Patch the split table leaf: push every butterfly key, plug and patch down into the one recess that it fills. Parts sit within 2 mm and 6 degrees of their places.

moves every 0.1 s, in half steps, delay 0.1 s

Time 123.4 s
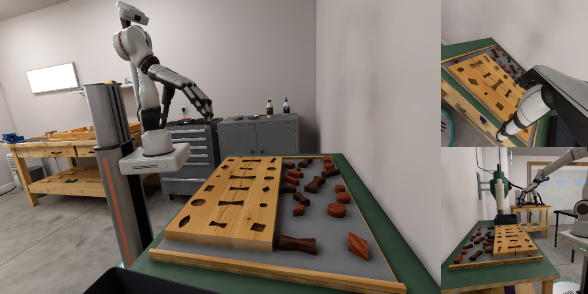C514 R467522440499600500600501491136t521485675i530648677m506649678r482650673l460647646e411436536

hold
Ri499500500m500498500
Ri497500500m500473498r500485502l500497502
Ri494500500m501437479r501441491l502469509
Ri493500499m502422446r502416458l509424494
Rm503444439r503429424l511413455
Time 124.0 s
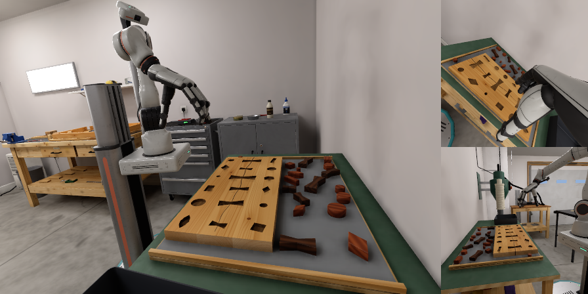C514 R467522440499600500600501491119t521485675i525648677m506601667r483609671l461627653e411436536

Rm502476456r501467433l506445432
Rm501495483r501494465l502484451
Rm500498491l501501481
Ri499501500m500500493r501500497l501501494
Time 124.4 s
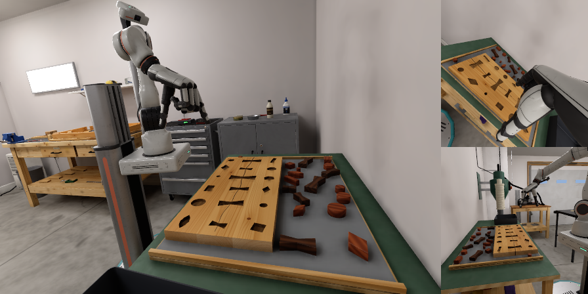C514 R467522440499600500600501491097t521484675i522643678m509562612r485557596l469554590e411436537

R500498500t500506501i499496500r501500498l501501495
R500494500t500511501i500490500l500501496
R501492502t500513501i500488500
Rt500513500i500489500
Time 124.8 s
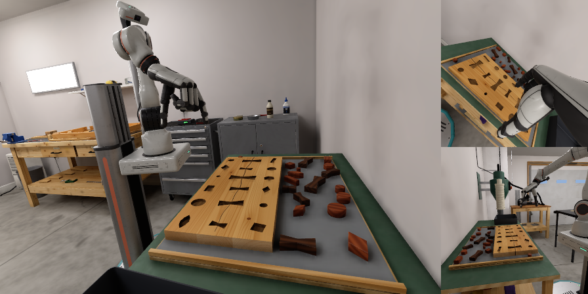C514 R467521440499600500600501491085t522493676i521635678m509562605r486557594l470555585e411436536

Rt500512500i500488500
Rt500513500i500488500
Rt500513500i500489500
Rt500512500i500488500
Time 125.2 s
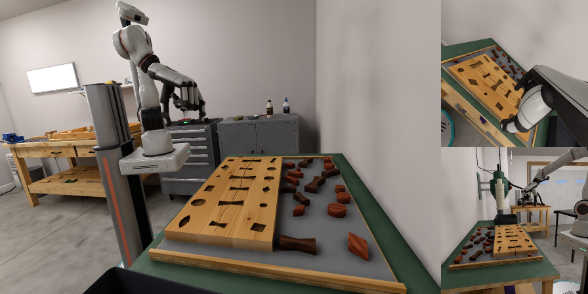C514 R467521440499600500600501491061t522509677i521620678m509562605r486557594l470555585e411436537

Rt500511500i500488500
Rt500510500i500488500
Rt500510500i500489500 B500498497
Rt500509500i500495500 B498490485
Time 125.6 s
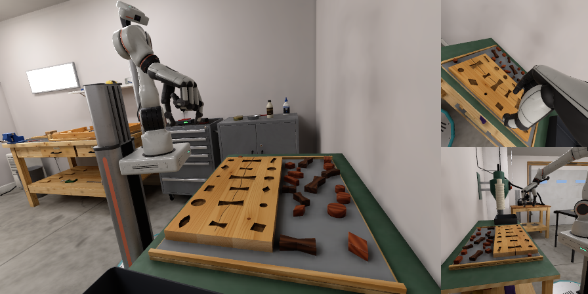C514 R467521440499600500600501491040t522522677i522606678m509562605r486557594l470555585e411436537

R499500498t500504500i500499500 B496480467
Rt500502500i500495499m500500499r500500499l501500499 B494471452
Ri500498500m500500501r499500500 B493466446
Ri500499500m500500501 B494468449
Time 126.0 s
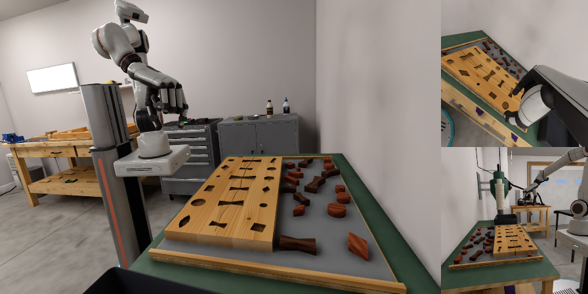C514 R457521427499600499598501482032t522528677i522602678m509562605r486557594l470555585e410436528

Rt500505499i500496499m500501500r500500499l500500499 B495476460
Rt500501500i500499500m500501500r500500501l500500501 B497487477
Rt500501500
Rt500504500i500496500m500500499r500501499l500500499
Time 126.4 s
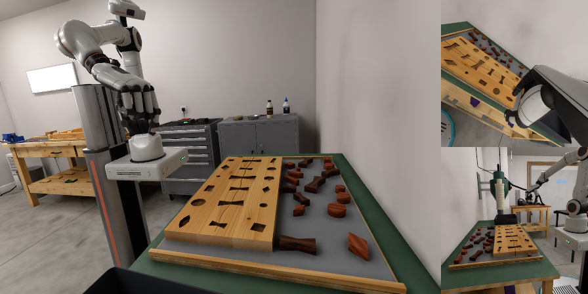C514 R440521410500600501596500470029t522531676i522599678m509562605r486557593l470555585e406436516

Rt500502500i499500500m500500501r500501500l501500500
Rt500503500i500497500m500499500l501500499
Rt499500500i499502500m500500501r500500501l501500501
hold
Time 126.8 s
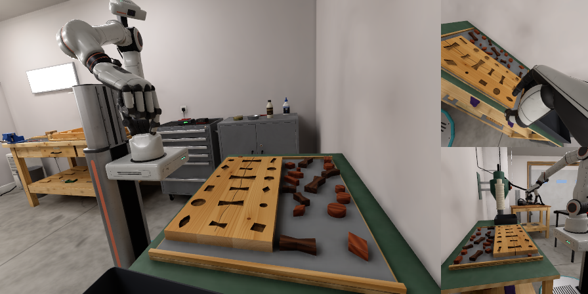C514 R441521410499600500596501470025t521533676i522599678m509561605r486557594l470555585e406436516

Rt500499500
Ri500501500
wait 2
R500504500
R500514500e500514500
R501528502e500532500
R501540502e500542500
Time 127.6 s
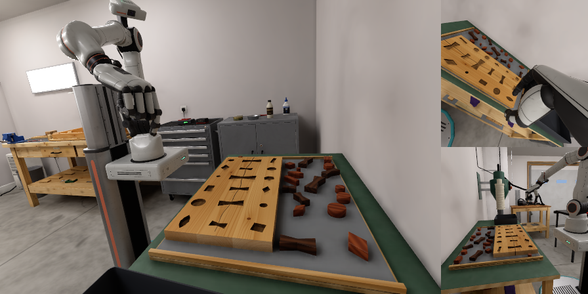C514 R441522410499600500596501471027t521533676i522600678m509562605r486557594l470555585e406437516

R500548500e499542498
R500552500e501540497
R501546502e500540500
R501540502e501540502
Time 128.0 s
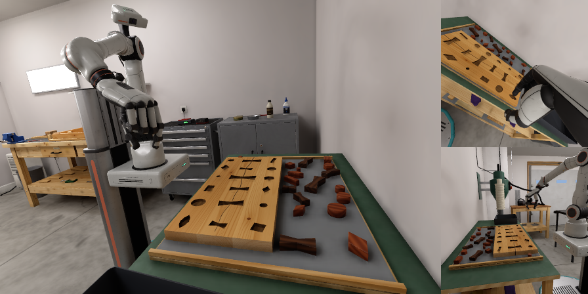C514 R441533410499600500596501471027t521533676i522600678m509562605r486557594l470555585e406446516

R500536500e501540502
R500536500e500540500
R500536500e500540500
R501540502e500542500
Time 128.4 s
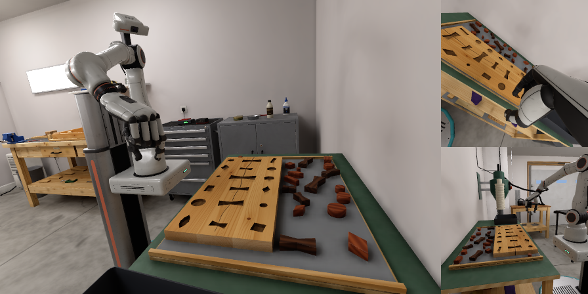C514 R441542410499600500596501471027t521533676i522600678m509562605r486557594l470555585e406454516

R501540502e500542500
R500540500e500542500
R500532500e499542503
R500518500e499532503
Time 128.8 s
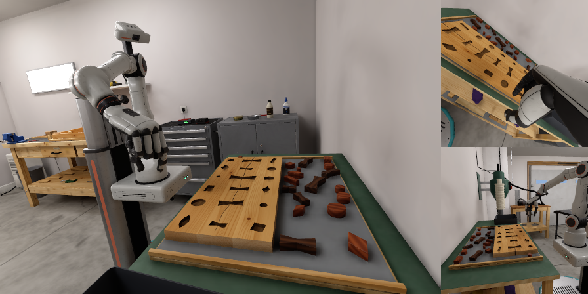C514 R441551410499600500596501471027t521533676i522600678m509562605r486557594l470555585e406464516

hold
hold
hold
hold
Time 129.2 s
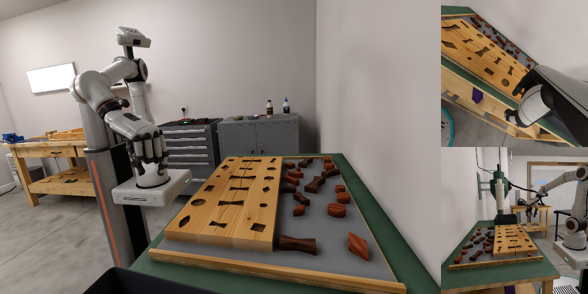C514 R441553410499600500596501470027t521533676i522600678m509562605r486557594l470555585e406468516

hold
R515502506500498500500t500504500i500496500
R531506510500494500500t500502500i500497500l500500499
R552508515500490500500t500507499i500493499m500500497r500500497l500501497
